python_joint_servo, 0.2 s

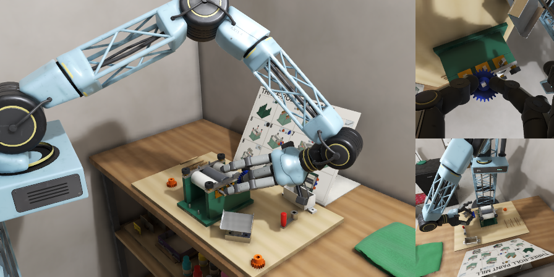R joints 2 65 -36 87 48 102 122, 607 -123 142, -46 71 -54, -87 -21 45, 14, tips 0 -21 175, 30 94 176, 0 16 177, -30 95 176. Torso joints 577. Base. Camera 84 -971 720, 39 83 -41, 89 -45 -6
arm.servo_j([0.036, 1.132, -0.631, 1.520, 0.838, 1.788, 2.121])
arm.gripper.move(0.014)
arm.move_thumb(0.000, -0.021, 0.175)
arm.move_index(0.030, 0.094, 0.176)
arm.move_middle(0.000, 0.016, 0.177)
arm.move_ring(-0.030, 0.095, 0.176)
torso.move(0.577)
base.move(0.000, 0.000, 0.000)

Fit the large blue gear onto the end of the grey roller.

arm.servo_j([0.038, 1.135, -0.629, 1.530, 0.841, 1.777, 2.111])
arm.gripper.move(0.000)
arm.move_thumb(0.000, -0.001, 0.166)
arm.move_middle(0.000, -0.011, 0.165)
